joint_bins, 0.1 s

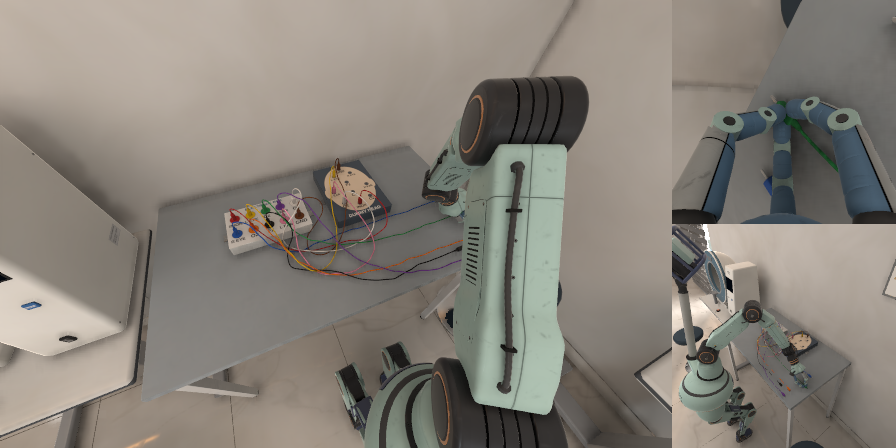R joints 31 35 107 -83 33 -45, 379 -427 16, -1 -70 -71, 0 71 -70, 4, tips 0 -7 145, 12 4 146, -11 4 146. Torso joints 208. Base. Head -22 52. Camera 46 182 629, 57 -23 -79, -37 -93 0

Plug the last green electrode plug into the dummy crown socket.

128 127 128 129 128 127 0 128 128 128 128 128 128 129 128 128 128 128 128 128 128 128
